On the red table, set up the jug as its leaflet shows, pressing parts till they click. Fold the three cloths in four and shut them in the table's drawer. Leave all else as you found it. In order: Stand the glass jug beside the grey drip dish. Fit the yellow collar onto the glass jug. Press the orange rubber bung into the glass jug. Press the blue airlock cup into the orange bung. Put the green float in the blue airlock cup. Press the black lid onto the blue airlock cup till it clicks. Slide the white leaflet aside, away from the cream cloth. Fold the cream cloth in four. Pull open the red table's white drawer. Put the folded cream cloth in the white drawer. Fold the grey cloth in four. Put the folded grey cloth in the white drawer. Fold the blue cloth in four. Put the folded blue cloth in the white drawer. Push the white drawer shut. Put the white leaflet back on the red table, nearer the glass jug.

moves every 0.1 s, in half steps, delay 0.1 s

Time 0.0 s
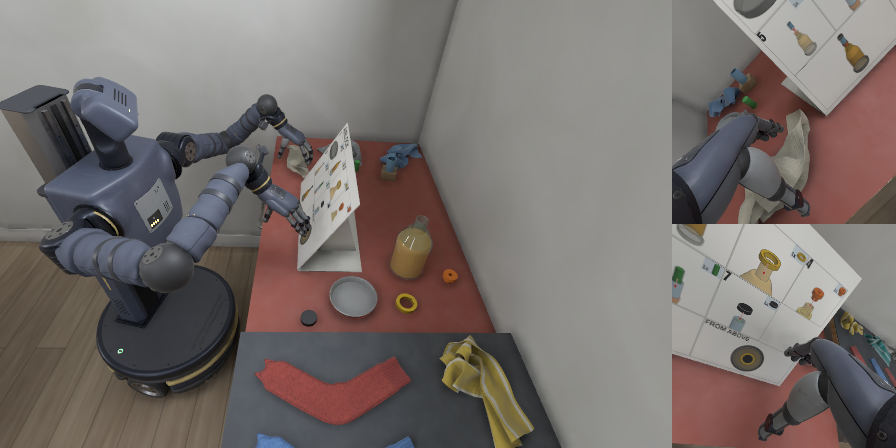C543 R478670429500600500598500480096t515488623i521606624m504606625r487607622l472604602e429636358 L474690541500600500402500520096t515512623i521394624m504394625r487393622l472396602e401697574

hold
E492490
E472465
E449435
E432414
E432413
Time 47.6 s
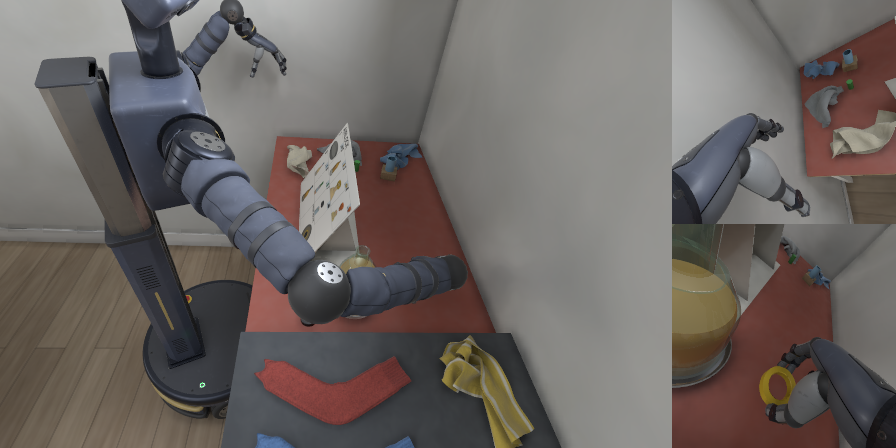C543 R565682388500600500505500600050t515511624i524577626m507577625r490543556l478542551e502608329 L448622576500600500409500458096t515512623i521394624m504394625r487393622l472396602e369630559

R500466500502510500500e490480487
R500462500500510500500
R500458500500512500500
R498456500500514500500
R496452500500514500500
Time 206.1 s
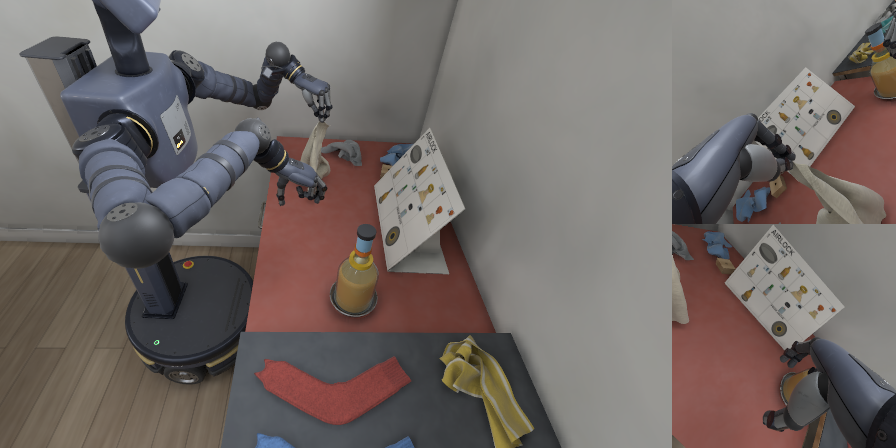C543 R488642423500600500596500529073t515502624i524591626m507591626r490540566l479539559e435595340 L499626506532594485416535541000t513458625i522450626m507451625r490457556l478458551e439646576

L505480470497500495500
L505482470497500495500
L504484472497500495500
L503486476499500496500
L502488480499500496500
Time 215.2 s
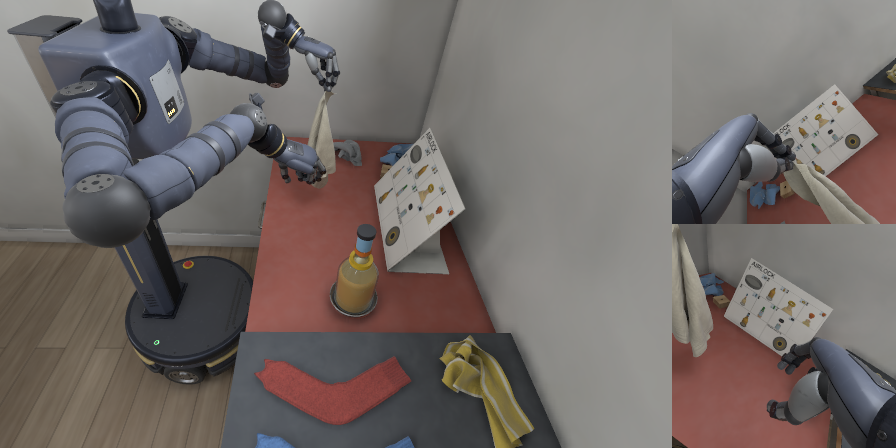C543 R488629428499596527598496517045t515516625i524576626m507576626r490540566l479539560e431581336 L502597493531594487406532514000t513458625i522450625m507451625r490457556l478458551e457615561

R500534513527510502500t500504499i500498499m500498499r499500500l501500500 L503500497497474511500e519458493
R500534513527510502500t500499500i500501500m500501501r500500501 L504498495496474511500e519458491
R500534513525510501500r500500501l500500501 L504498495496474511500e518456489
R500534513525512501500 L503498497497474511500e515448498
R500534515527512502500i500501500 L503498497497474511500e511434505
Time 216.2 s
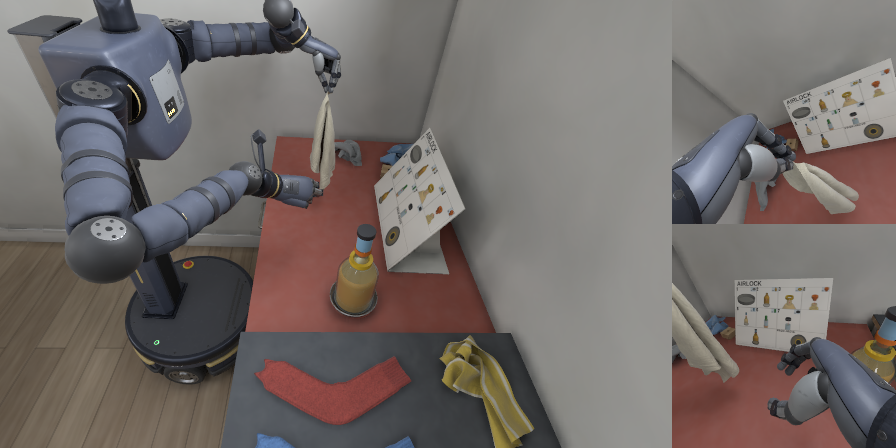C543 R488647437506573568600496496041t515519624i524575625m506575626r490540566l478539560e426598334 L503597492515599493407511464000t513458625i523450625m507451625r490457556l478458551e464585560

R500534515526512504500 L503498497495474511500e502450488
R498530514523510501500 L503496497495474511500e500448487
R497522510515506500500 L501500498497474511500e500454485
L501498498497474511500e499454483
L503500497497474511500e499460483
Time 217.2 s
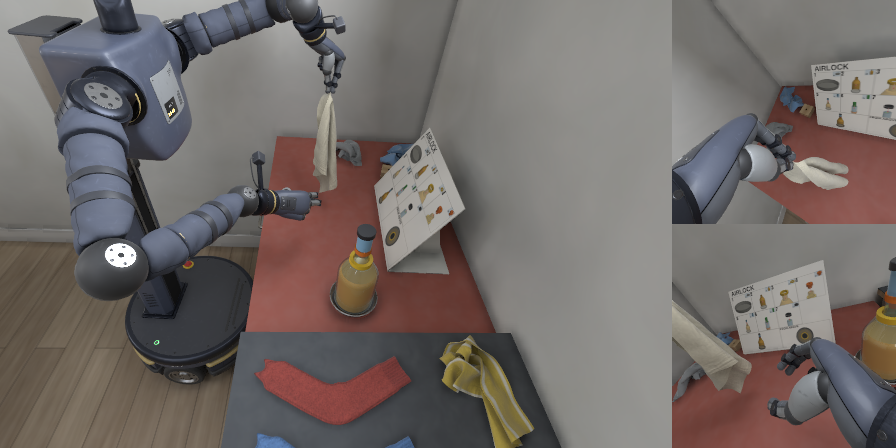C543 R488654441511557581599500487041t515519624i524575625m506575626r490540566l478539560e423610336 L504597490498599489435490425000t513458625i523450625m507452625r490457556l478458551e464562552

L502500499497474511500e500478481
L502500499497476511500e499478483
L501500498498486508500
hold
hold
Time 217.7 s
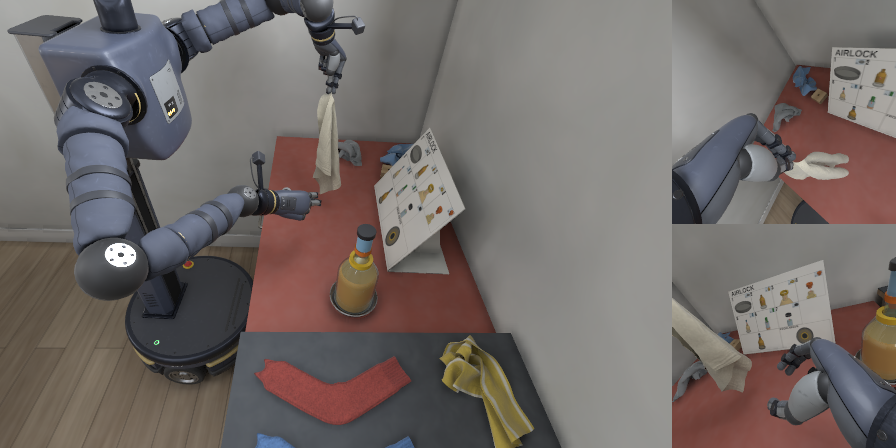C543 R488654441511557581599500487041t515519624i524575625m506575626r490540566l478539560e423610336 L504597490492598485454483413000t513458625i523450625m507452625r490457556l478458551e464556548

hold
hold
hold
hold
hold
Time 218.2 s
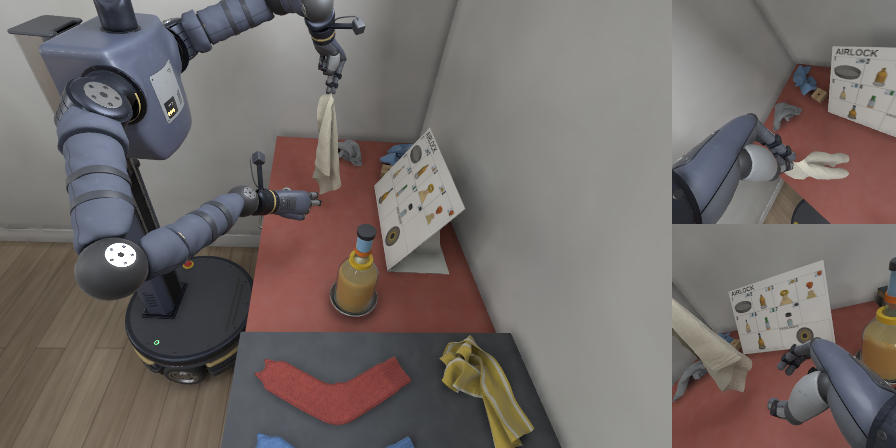C543 R488654441511557581599500487041t515519624i524575625m506575626r490540566l478539560e423610336 L504597490492598485454482413000t513458625i523450625m507452625r490457556l478458551e464556548

hold
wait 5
R496498505494498498500t500505500i500495500m500495500
R493496508487496494500
R492494514483494493500t500505500i500495500m500495500
R491494516483494493500t500505499m500497499
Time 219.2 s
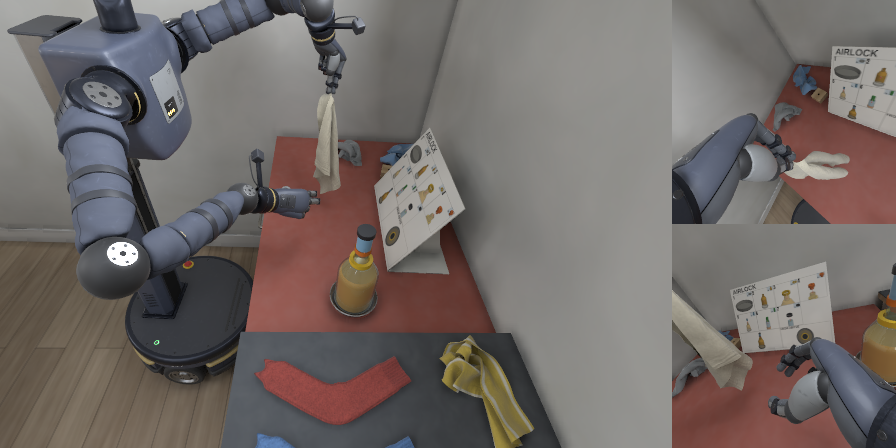C543 R488654442511561579599497488034t515522624i524571625m506572626r490540566l478539560e424610336 L504597490492598485454483413000t513458625i523450625m507452625r490457556l478458551e464556548

R488496517482494490500t501513497i499494499m500493498r500500498l501501498
R488494517480494490500t500503500i500498500m500498500r499500500l501500500
R488494517480492492500t500497501i500501500m500501501r500500501
R488494519478492491500r500500501
R487494521476492489500e536492519
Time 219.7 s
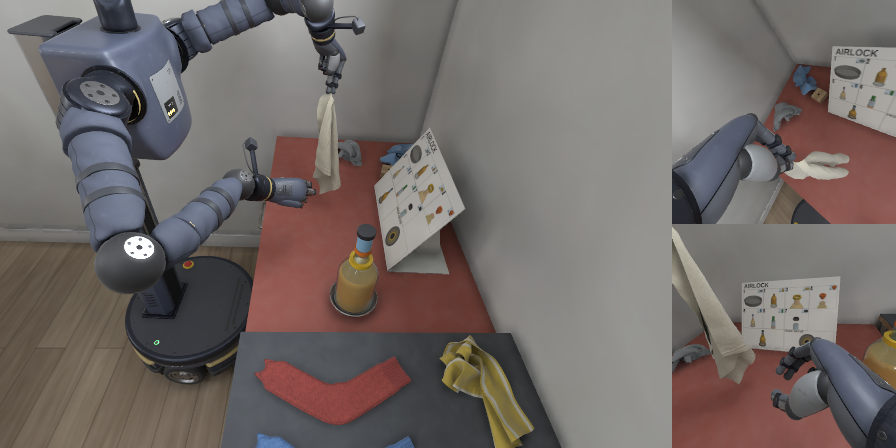C543 R485653446512573568599488496023t515529624i523567625m506567625r490540566l479539559e430609339 L504597490492598485454483413000t513458625i523450625m507452625r490457556l478458551e464556548

R487494523476492489500e539492522
R487492523474490488500e538498526
R486494525472490487500e540500527
R488494526472490487500
R488494526472490487500
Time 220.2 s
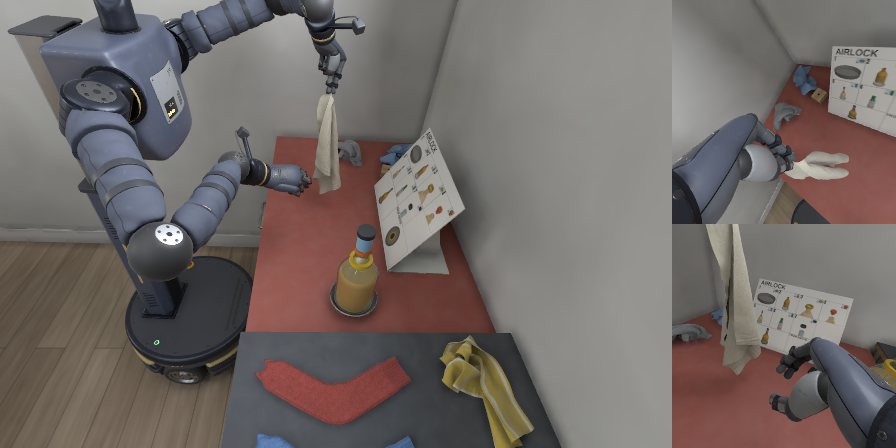C543 R482652451516585550597477508028t515525624i524569625m506569626r490540566l479539559e440608345 L504597490492598485454483413000t513458625i523450625m507452625r490457556l478458551e464556547

R488492526471490487500
R487492528471492487500
R489494528471490487500
R491494529469490486500
R491494529469490486500e550488563
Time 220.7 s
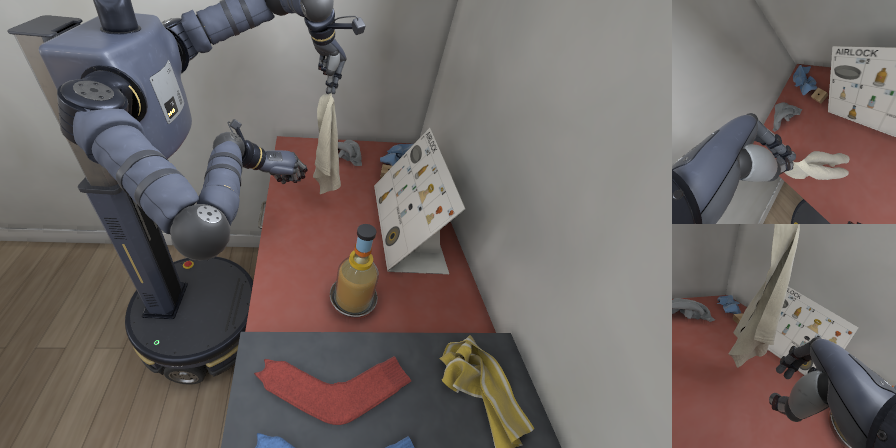C543 R479651458524593528592470524028t515525624i524569625m506569626r490540566l479539559e452608357 L504597490492598485454483413000t513458625i523450625m507452625r490457556l478458551e464556547

R491494529469490486500e547486565
R496494528469490484500e543484565
R496496528469490486500e540482569
R498494529469490486500
R498496529469488486500
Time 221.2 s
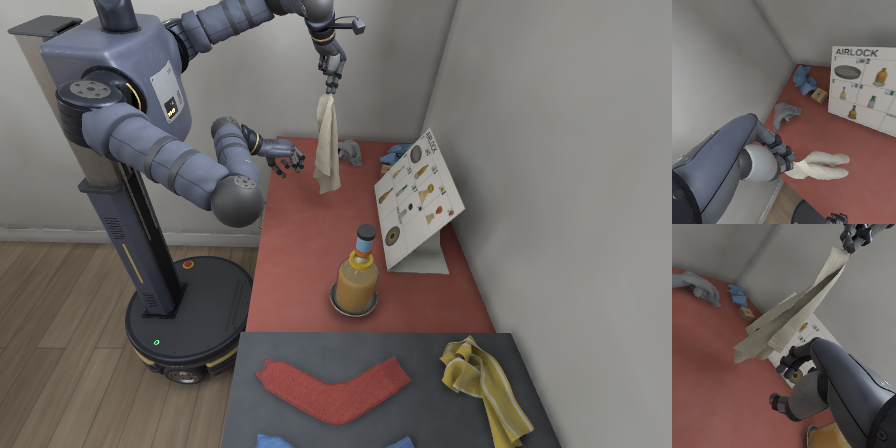C543 R478649464535594503585467542028t515525624i524569625m506569626r490540566l479539559e464604375 L504597490492598485454483413000t513458625i523450625m507452625r490457556l478458551e464556547

R499496529471488487500
R501496530471490487500
R502496528471490485500
R504496526471490485500e516472563
R506496527471490487500
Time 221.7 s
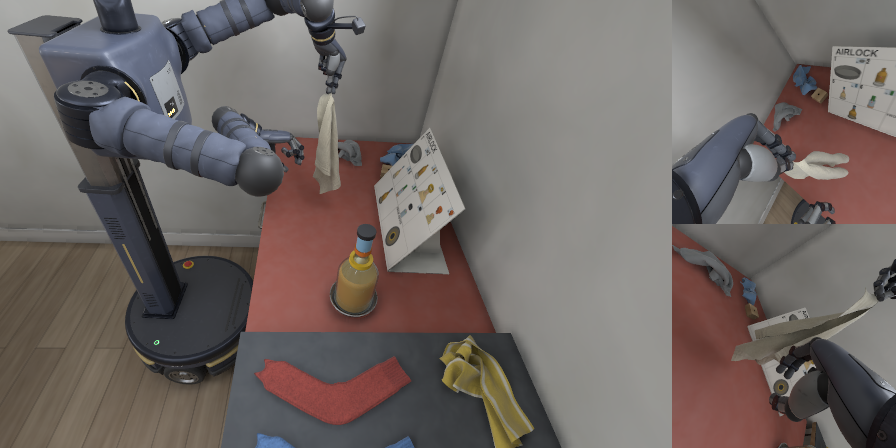C543 R478648471548586481576471559028t515525624i524569625m506569626r490540566l479539559e471600393 L504597490492598485454483413000t513458625i523450625m507452625r490457556l478458551e464556547

R506496527471490487500
R505498525472490487500
R506496523474492488500
R508498523474492488500
R508498523474492488500
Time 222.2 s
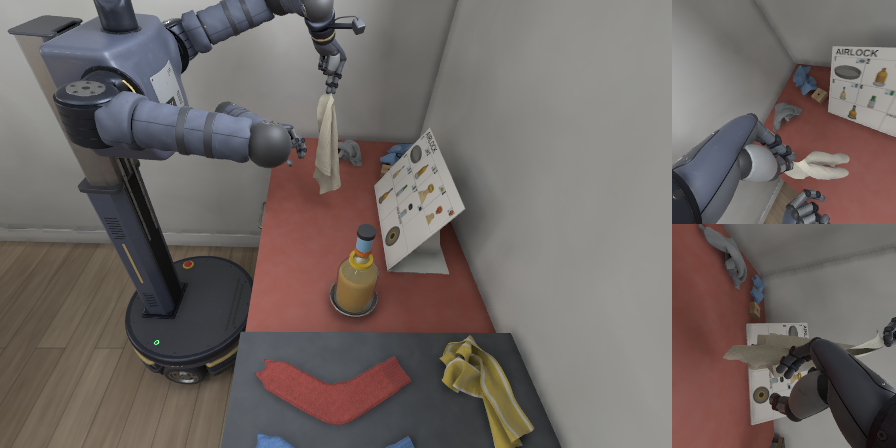C543 R481646477560572465567480572028t515525624i524569625m506569626r490540566l479539559e473594409 L504597490492598485454483413000t513458625i523450625m507452625r490457556l478458551e464556547

R508498521476492489500e497498537
R506498521478492491500e496514526
R505500518480492492500e496520520
R507498517480492490500e494524519
R507498517482492490500e495520515
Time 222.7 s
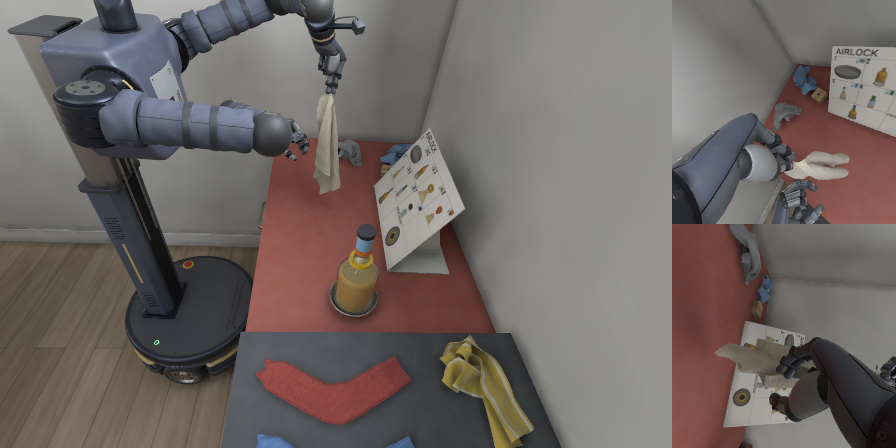C543 R483646483569556455560491580028t515525624i524569625m506569626r490540566l479539559e472595418 L504597490492598485454482413000t513458625i523450625m507452625r490457556l478458551e464556548

R506498514483494493500e494524513
R504498514485494493500e494520513
R505500512487494494500e497510511
R503500505491496495500e498506508
hold
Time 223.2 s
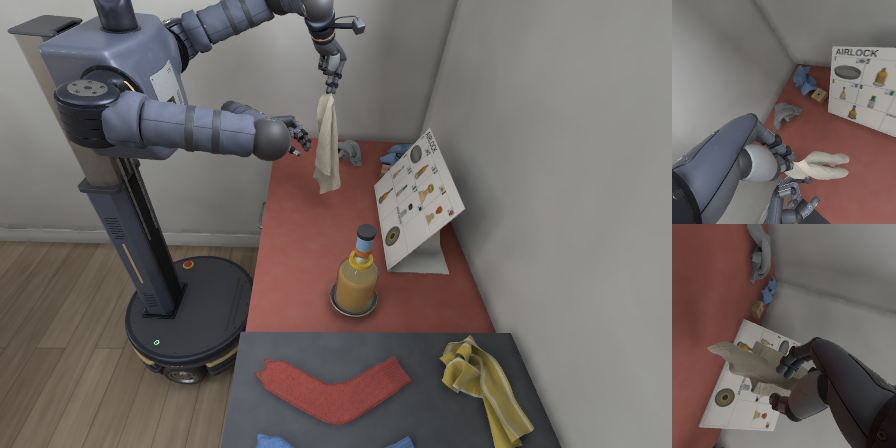C543 R485645487576544451554499584028t515525624i524569625m506569626r490540566l479539559e471600422 L504597490492598485454482413000t513458625i523450625m507452625r490457556l478458551e464556548

hold
R500500500
R502500499
R507504496
R515508492e499516483
R518510489e499522477
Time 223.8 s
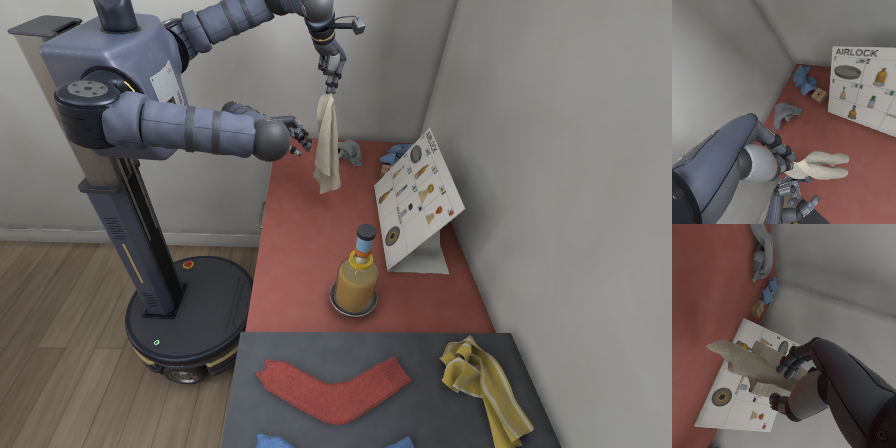C543 R486645487576542451554500584028t515525624i524569625m506569626r490540566l479539559e471600421 L504597490492598485454482413000t513458625i523450625m507452625r490457556l478458551e464556547

R519510487e499518477
R518510489e498518479
R517510491e498518479
R518510489e498516479
R518510489e498514479
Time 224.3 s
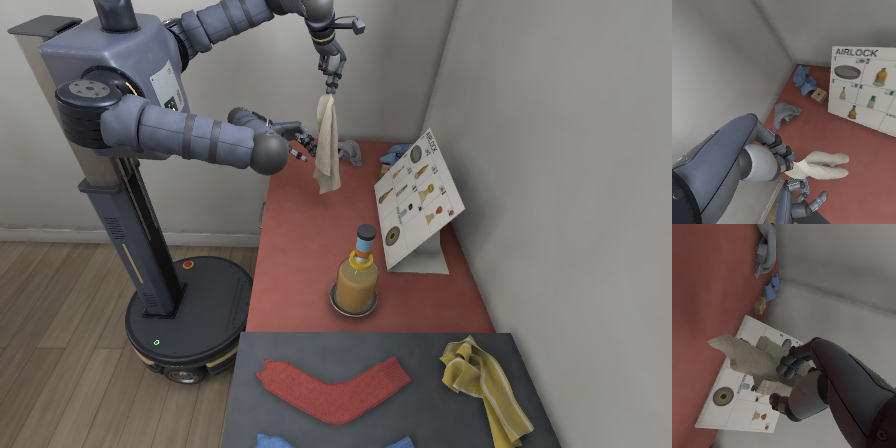C543 R491648484576542451554500584028t515525624i524569625m506569626r490540566l479539559e470605415 L504597490492598485454482413000t513458625i523450625m507452625r490457556l478458551e464556548

R520510489
R518510489
R518510489
R517510491
R510506495
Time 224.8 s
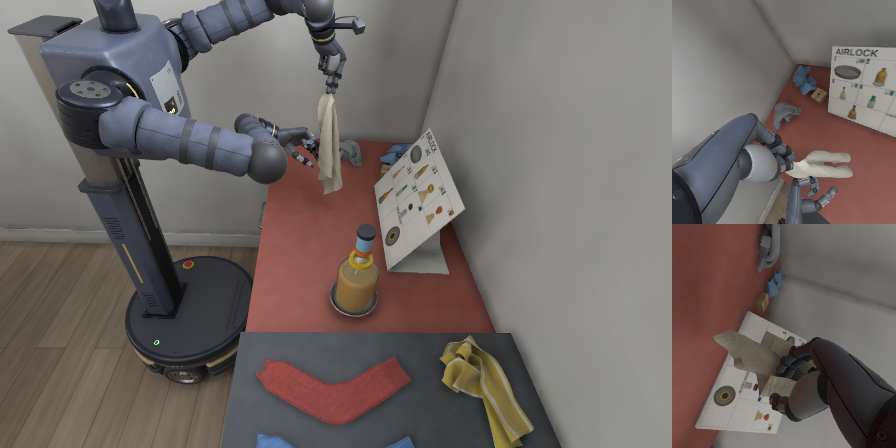C543 R496650481576542451554500584028t515525624i524569625m506569626r490540566l479539559e470607410 L504597490492598485454482413000t513458625i523450625m507452625r490457556l478458551e464556548

hold
hold
hold
hold
hold
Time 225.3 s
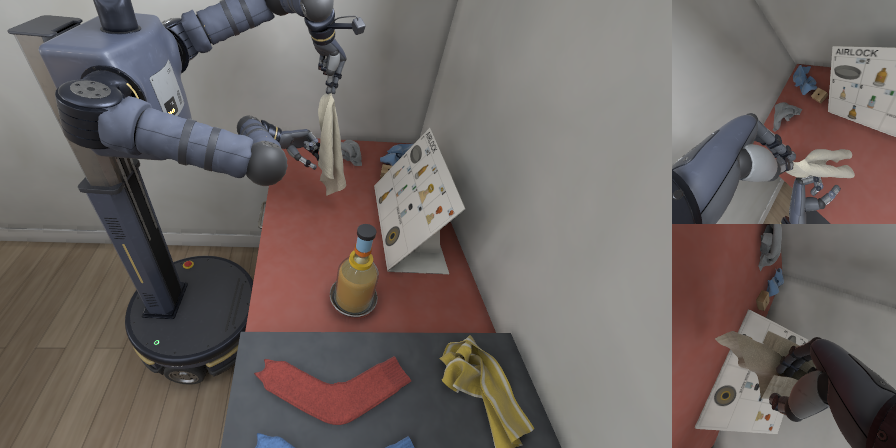C543 R497651480576542451554500584028t515525624i524569625m506569626r490540566l479539559e470607409 L504597490492598485454482413000t513458625i523450625m507452625r490457556l478458551e464556548

Rt500503500i500498500m500497500
Rt500506500i500496500m500494500
Ri500496500
Rt500505500i500496500m500494500
Rt500504500i500496500m500494500
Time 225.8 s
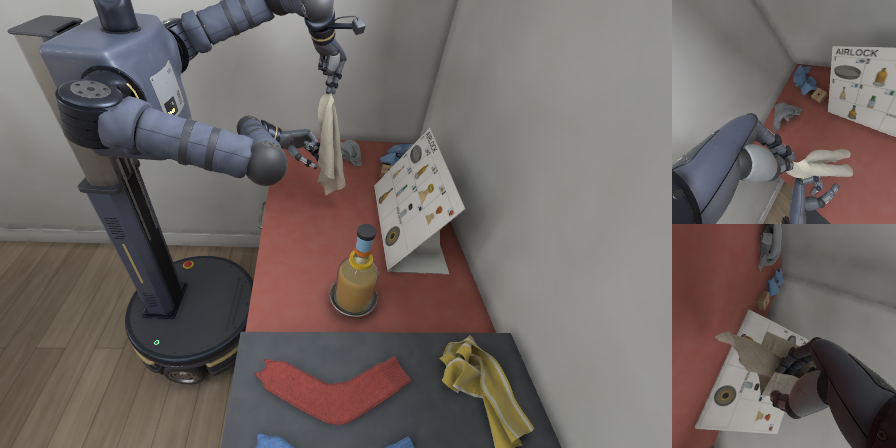C543 R497651480576542451554500584019t515530624i524566625m506564626r490540566l479539559e470607409 L504597490492598485454482413000t513458625i523450625m507452625r490457556l478458551e464556548

Rt499504500i500496500m500494500
Rt499504500i500496500m500494500
Rt500504500i500496500m500494500
Rt500504500i500495500m500494500
Rt500505500i500495500m500494499
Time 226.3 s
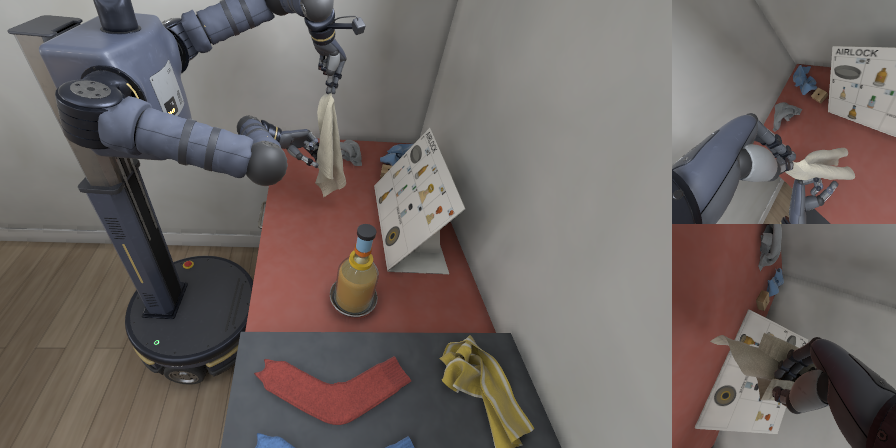C543 R497651480576542451554500584006t515536624i524559625m506554626r490540566l479539559e470607409 L504597490492598485454482413000t513458625i523450625m507452625r490457556l478458551e464556548

Rt500505500i500495500m500494499
Rt500505500i500495500
Rt500507499i500495500
Rt500508499i500495500
Rt500503499i500495499m499497499
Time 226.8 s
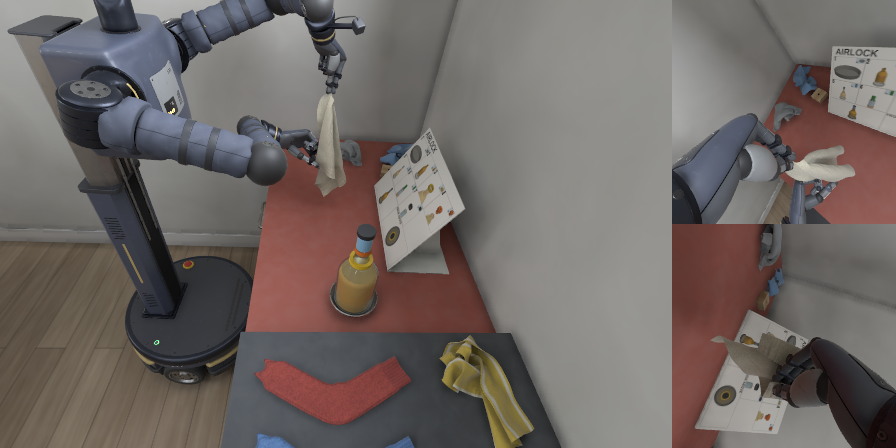C543 R497651480576542451554500584000t515539626i524552626m507551627r490540566l479539559e470607409 L504597490492598485454482413000t513458625i523450625m507452625r490457556l478458551e464556548

Rt501513496i498495498m499491496r500500499l500500499
Rt502524491i497490496m498486493r500500497l500500498
Rt503533485i495486494m497482490l500500497
Rm497483490r500500497
Rt504532485i497486493r500500497l501501497
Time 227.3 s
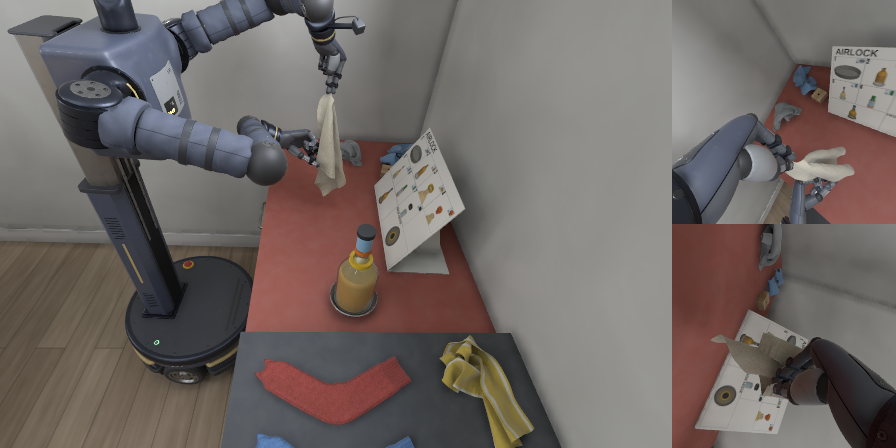C543 R497651480576542451554500584000t515541625i522550626m507549627r490540564l479539557e470607409 L504597490492598485454482413000t513458625i523450625m507452625r490457556l478458551e464556548

Rr500500497
Rr500500497l501501498
Rr500500497l500500498
Rl500500498
Rr500501498l500500498
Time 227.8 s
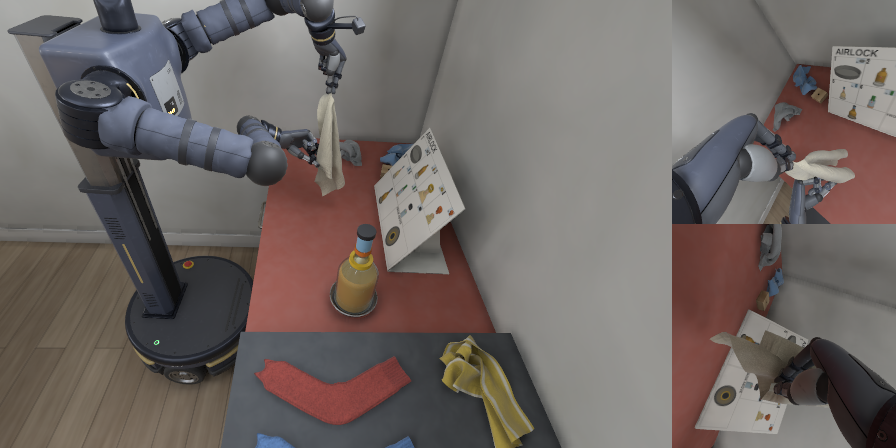C543 R497651480576542451554500584000t514541625i519551625m506549627r490540559l479540554e470607409 L504597490492598485454482413000t513458625i523450625m507452625r490457556l478458551e464556548

Rl500501498
Rr500501499
Rr499501499l500501499
hold
Rr500501499l500501500
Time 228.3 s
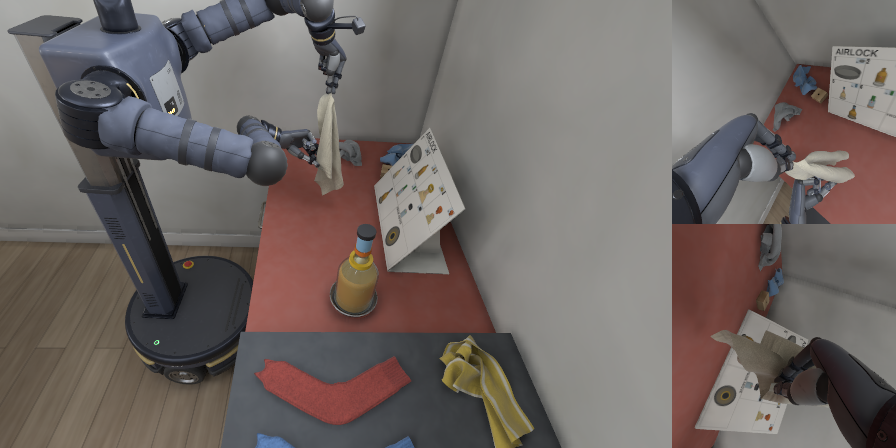C543 R497651480576542451554500584000t514541625i519551625m506549627r490541557l478541551e470607409 L504597490492598485454482413000t513458625i523450625m507452625r490457556l478458551e464556548

Rr500501499
hold
R497498497501500502500r500501499 L504500499501506498500e493486504
R491496495504498507500 L507502496499514498500e489476503
R489496495503496509500 L510504495499518498500e488476505
R487496494503496511500 L510504495501520498500e488478505
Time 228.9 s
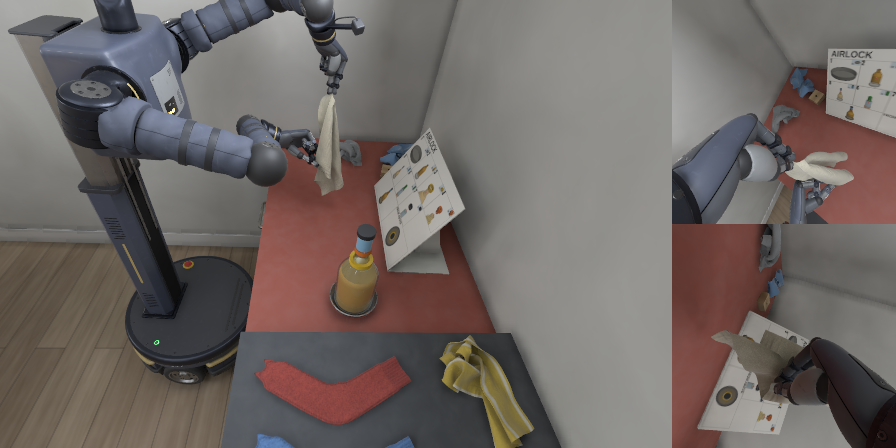C543 R496651480575545452553500585000t514541625i519551625m506549627r490543556l478542551e470607408 L505597490492599485449483416000t513458625i523450625m507452625r490457556l478458551e462554548

R487494496505496512500 L510504495501522498500e486476504
R487492496505496512500 L512506495499524498500e486478504
R487494494502496513500 L512506493499526498500e491488508
R487494494504494514500 L512506493499526498500
R488492492504496514500 L512508493499528498500
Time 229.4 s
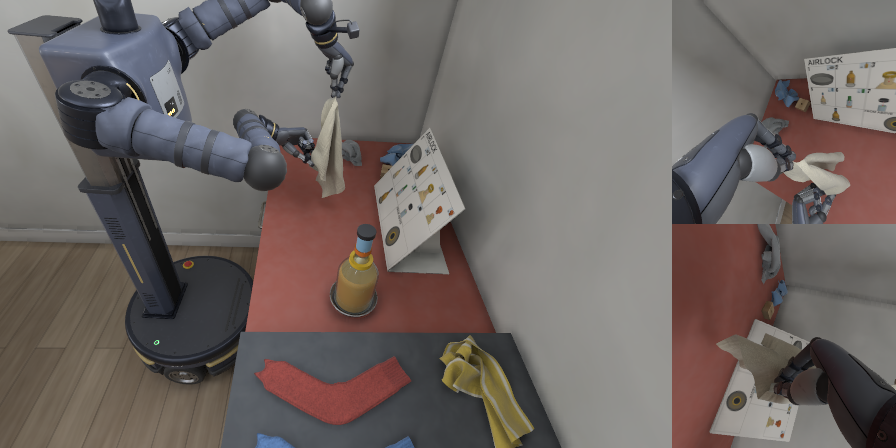C543 R493650478572555457550503587000t514541625i519550625m506549627r490543556l478542551e470606403 L508599488490599486432484429000t513458625i523450625m507452625r490457556l478458551e459549549

R485492493504496516500 L513508491499528496500
R485490493505494516500 L513508491501528496500
R485490493505494516500 L511510493501530496500l501500500
R486490492505494516500 L511512491499532498500
R487490494505494516500 L513510491499532498500
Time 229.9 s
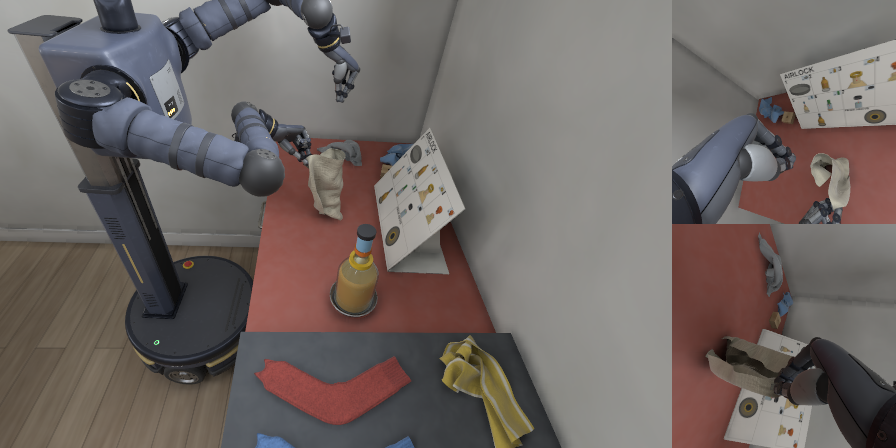C543 R489648477565566463545506589000t514541625i519550625m506549627r490543556l478542551e470605396 L511601486490599489415486449000t514457625i522453624m507451625r490457556l478458551e460552552

R487488494505494516500 L513510491499532496500t501500500i502496501m499498500r500501502l501501502
R485488493505494516500 L513512491499532496500r500502505l501502505
R486486492505494516500 L511514491499532498500t501499499m499499500r500502507l501502506
R488488492505494518500 L511512491499534498500t502491497i500501500m500503499r500501503l500501503
R488488492507494519500 L511514491499534496500t502491497r500500498l500499498
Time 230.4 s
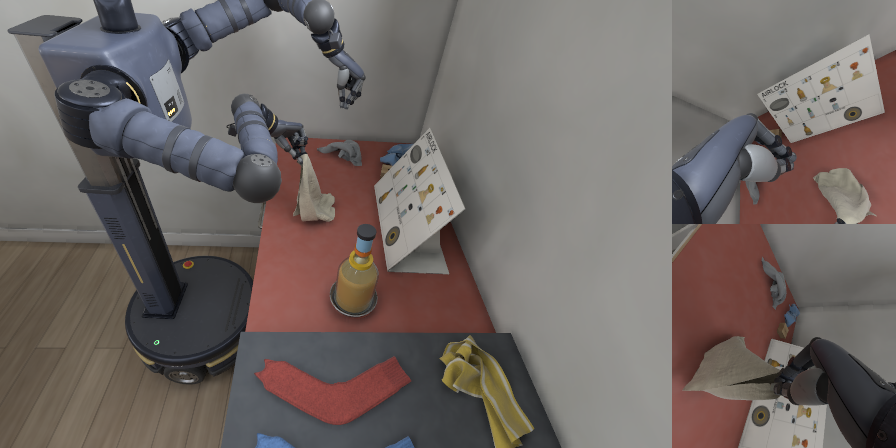C543 R485645475556577470538507592000t514541625i519550625m506549627r490543556l478542551e469603389 L515604484489599492403488478000t514459625i523452625m506449625r490459561l479460555e460556555

R487486494507494519500 L511514491499534496500t502495499i500499500m500502499l500499498
R487486494505494518500 L511514491499534496500t501497499i500499500m500501499r500501500l501500500
R490486493505494518500 L511514491499534496500r500501503l501501502
R490486493507494519500e494486477 L509516490499534498500l500501503
R490486493507494519500 L510516488499536498500t501496498m499502499
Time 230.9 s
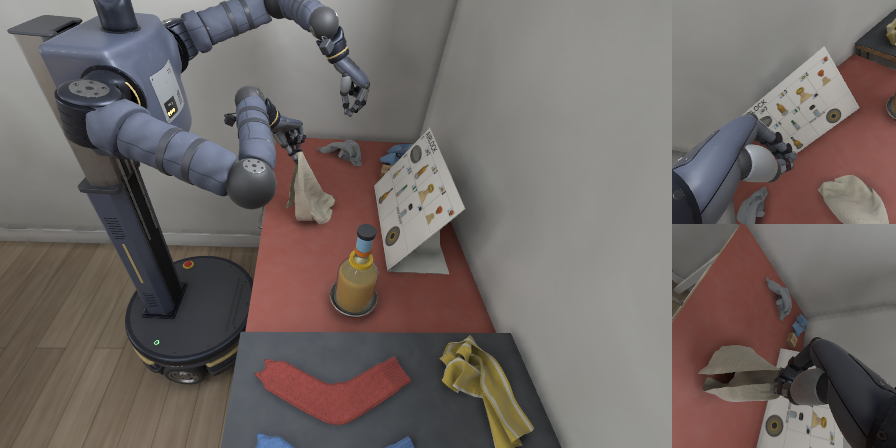C543 R481642474543587478531509595000t514541625i519550625m506549627r490543556l478542551e468601383 L518608481491599495401491510000t514458625i524450625m507449625r490460561l479460555e461562558

R490486493507492519500 L509516490499536496500i500501499l500499500
R490486493505494518500 L509514490499534496500
R490486493505494518500 L507516490499534498500r500499499l501499499
R491486495507494519500 L507516490499534498500t501496499i499501500r500499498l501500499
R492486493507494519500 L507516490499532496500e504516499
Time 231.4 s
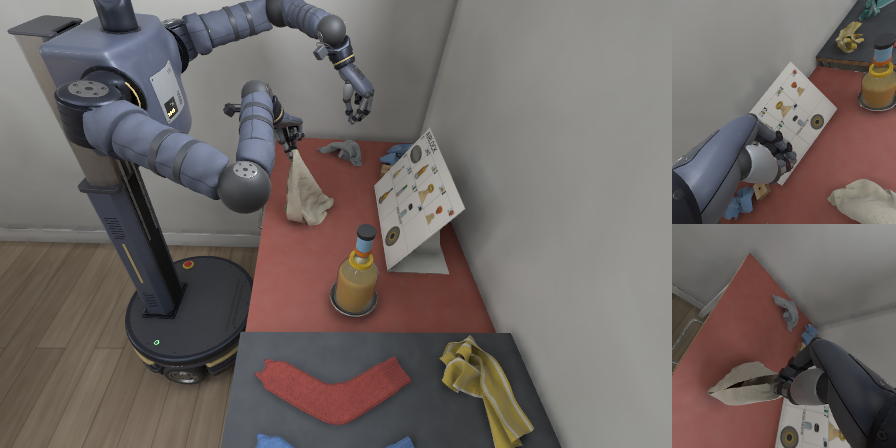C543 R477639472529595485524508597000t514541625i519550625m506549627r490543556l478542551e466599376 L521612479492600498409494542000t514457624i524450625m506449625r490459562l479460556e462568560

R494486494505494516500 L507516490499532496500l500500499e505514497
R494486494505494516500 L505516489499534498500
R494486494505494518500 L505516491499532498500
R494488494505494518500 L505516491499530498500
R495486496505494516500 L507516492499530498500
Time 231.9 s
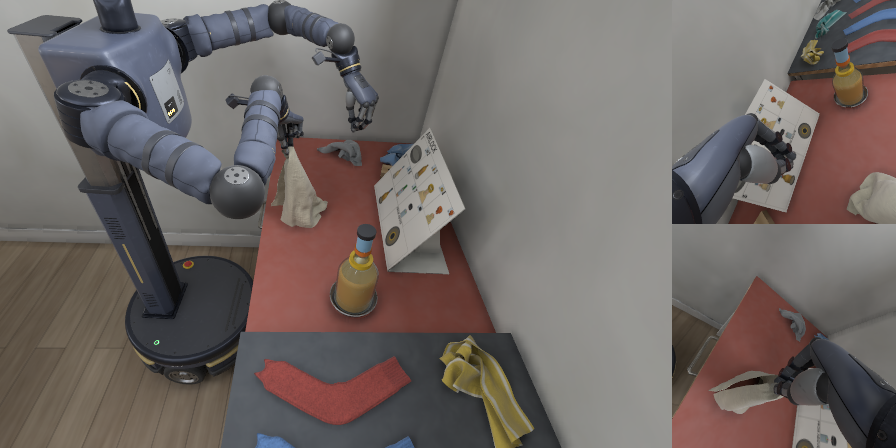C543 R475635471514599491518506598000t514541625i519550625m506549627r490543556l478542551e464598372 L523617476495600499426497568000t514457624i523450625m506449625r490459561l479460555e463574559

R495486496505494516500 L505516491499530496500
R495486494504494516500 L503516490499530496500
R495488494504494514500 L503514490501528498500
R495488494504496514500 L502516492501528498500
R497488495504496514500 L502514492499526498500
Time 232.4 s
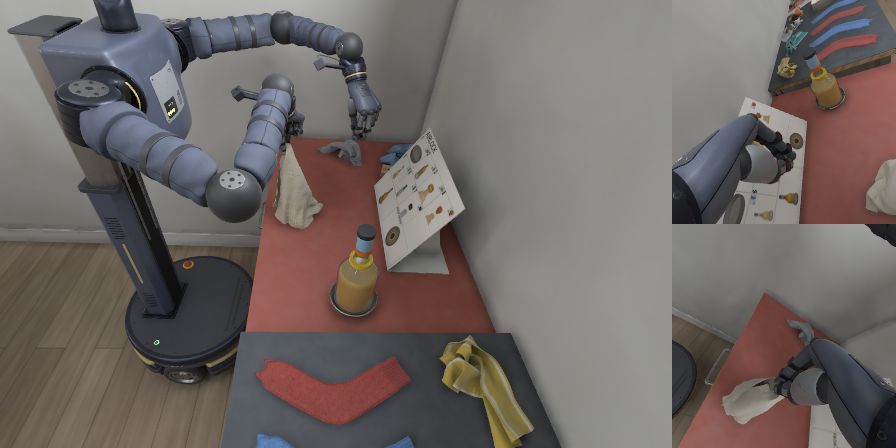C543 R473632470500600496511504599000t514541625i519550625m506549627r490543556l478542551e463599370 L524621473497600500448499585000t514457624i523450625m506449625r490459561l479460555e465580557

R497488497504496514500 L502514492499524498500
R499488498505496512500e499502502 L502512492501524498500e507510485
R497488497505494512500e499500498 L500512494501522498500e507508485
R497490497505496512500 L500512494499520498500e505512489
R499490498503496509500 L500512494499520498500e508514488
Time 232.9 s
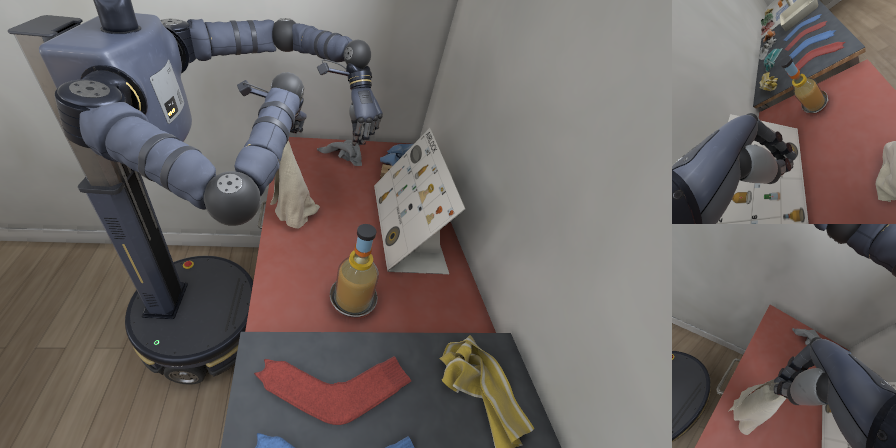C543 R472628469488599500507501600000t514541625i519550625m506549627r490543556l478542551e462600369 L525625471499600500469500595000t514457624i523450625m506449625r490459561l479460555e467584553

R501494498502498507500 L499508496501514498500e505506491
L501502498500504500500
L500498500
R498500499
hold
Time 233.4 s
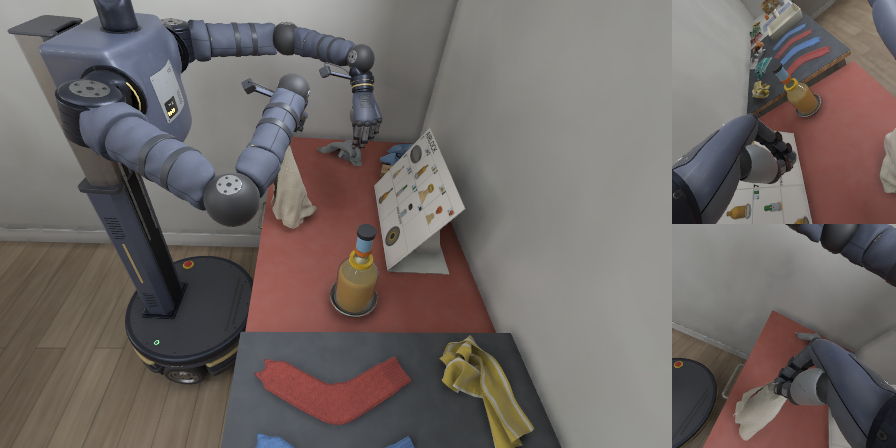C543 R472627468483598502505499600000t514541625i519550625m506549627r490543556l478542551e462600369 L525627470500600500478500598000t514457624i523450625m506449625r490459561l479460555e468585551

hold
hold
hold
hold
hold
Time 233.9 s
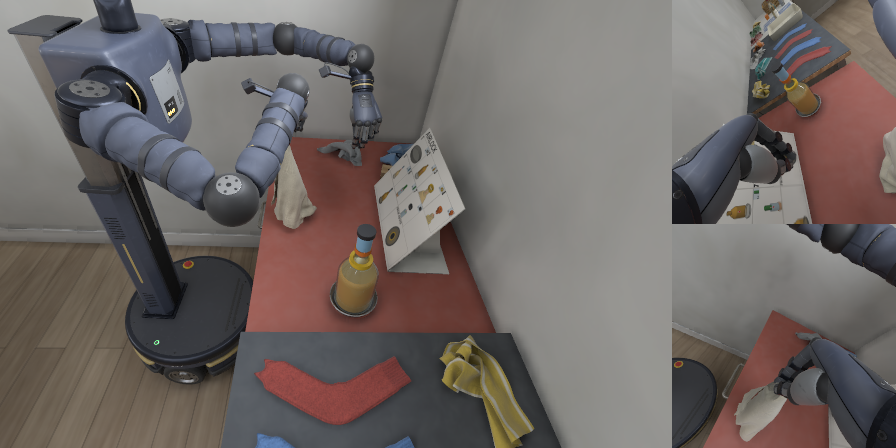C543 R472627468483598502505499600000t514541625i519550625m506549627r490543556l478542551e462600369 L525627470500600500478500598000t514457624i523450625m506449625r490459561l479460555e468585551

hold
hold
hold
Re500502500 Le501522496
Le503546490
Le502558486
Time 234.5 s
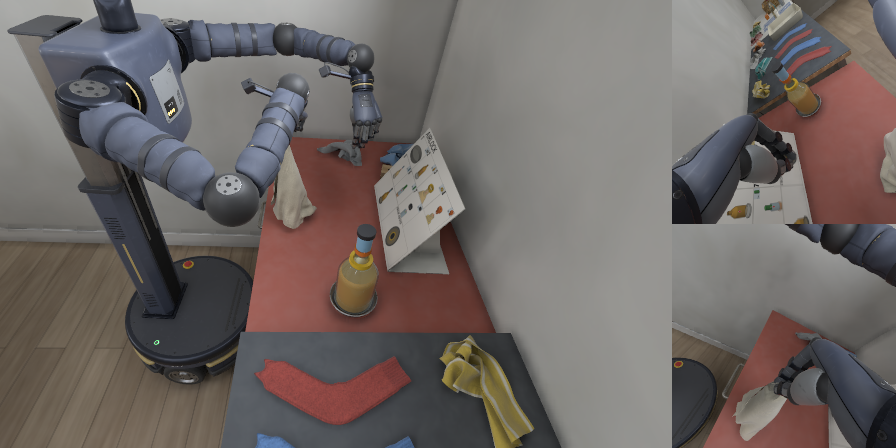C543 R472627468483598502505499600000t514541625i519550625m506549627r490543556l478542551e462600369 L525626470500600499478501598000t514457624i523450625m506449625r490459561l479460555e468587551

Le501558482
Le498560479
Le500554473
Le497556468
Le497554461
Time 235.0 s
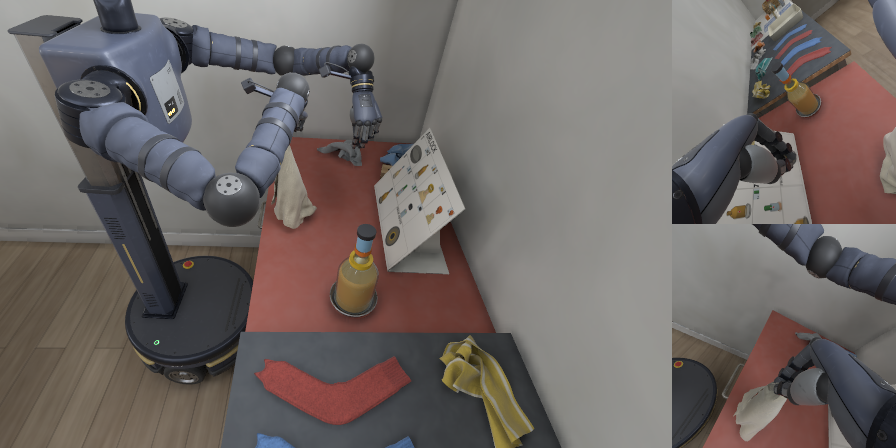C543 R472627468483598502505499600000t514541625i519550625m506549627r490543556l478542551e462600369 L525627471500600499478501598000t514457624i523450625m506449625r490459561l479460555e468603546

Le496552457
Le495548455
Le494544450
Le493538448
Le494534444
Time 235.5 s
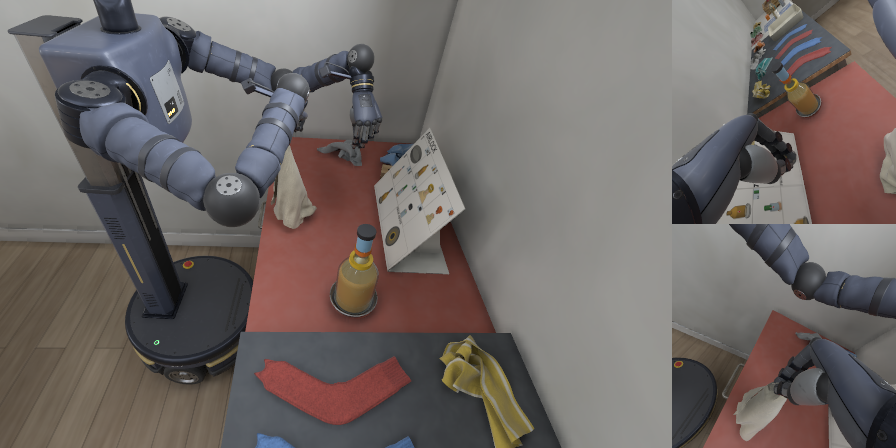C543 R472627468483598501505499600000t514541625i519550625m506549627r490543556l478542551e462600369 L525627471500600499478501598000t514457624i523450625m506449625r490459561l479460555e466616535

Le493530441
Le491524439
Le493516448
hold
hold
